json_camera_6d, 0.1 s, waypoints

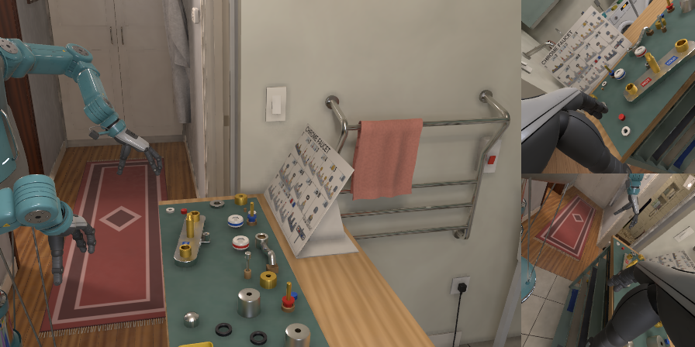R -384 183 1028, -2 92 39, 16 -39 91, 96, tips 15 -12 123, 23 106 124, 6 106 125. L -381 -7 1573, -2 92 39, -100 0 -6, 96, tips 15 12 123, 21 -106 124, 4 -106 125. Base. Camera 780, 2 -92 -39
{"right": {"position": [-0.384, 0.183, 1.028], "rotation": [-0.986, -0.083, 0.143, 0.165, -0.386, 0.908], "gripper": 0.096, "thumb": [0.015, -0.012, 0.123], "index": [0.023, 0.106, 0.124], "middle": [0.006, 0.106, 0.125]}, "left": {"position": [-0.381, -0.007, 1.573], "rotation": [0.053, 0.393, -0.918, -0.998, 0.005, -0.056], "gripper": 0.096, "thumb": [0.015, 0.012, 0.123], "index": [0.021, -0.106, 0.124], "middle": [0.004, -0.106, 0.125]}, "base": [0.000, 0.000, 0.000]}

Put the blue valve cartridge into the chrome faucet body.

{"right": {"position": [-0.384, 0.183, 1.028], "rotation": [-0.986, -0.081, 0.147, 0.167, -0.384, 0.908], "gripper": 0.096, "thumb": [0.015, -0.012, 0.123], "index": [0.023, 0.106, 0.124], "middle": [0.006, 0.106, 0.125]}, "left": {"position": [-0.381, -0.007, 1.573], "rotation": [0.053, 0.393, -0.918, -0.998, 0.004, -0.056], "gripper": 0.096, "thumb": [0.015, 0.012, 0.123], "index": [0.021, -0.106, 0.124], "middle": [0.004, -0.106, 0.125]}, "base": [0.029, 0.008, 0.101]}
